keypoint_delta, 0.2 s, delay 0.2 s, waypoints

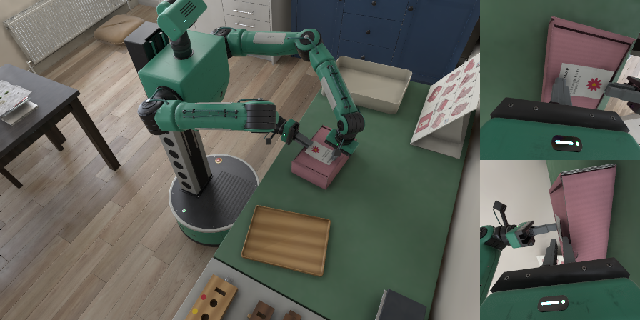R 174 1043 911, 77 21 -61, -17 98 13, 12. L 264 1046 839, -15 98 11, -77 -18 61, 0. Base. Camera 1135, -8 77 63, 99 11 0

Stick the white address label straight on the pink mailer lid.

R481495513502502501501502501 L499505500498500502505502497 B500500500
